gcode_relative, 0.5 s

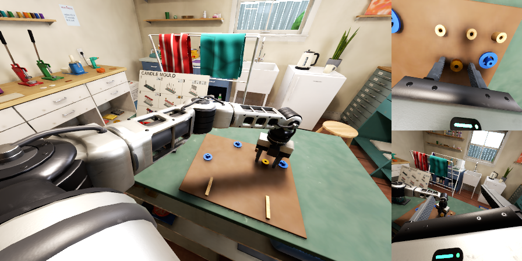R 394 -161 457, 74 67 -7, 63 -66 40, 110. L 563 73 22, 0 0 -100, 23 -97 0, 55. Base. Head 41 38. Camera 105 57 458, 60 52 -61, 66 -75 0

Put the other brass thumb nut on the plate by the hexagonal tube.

T2 G91 G1 X-0.3 Y0.3 Z5.8 A0.0 B0.0 C0.0 S16.1
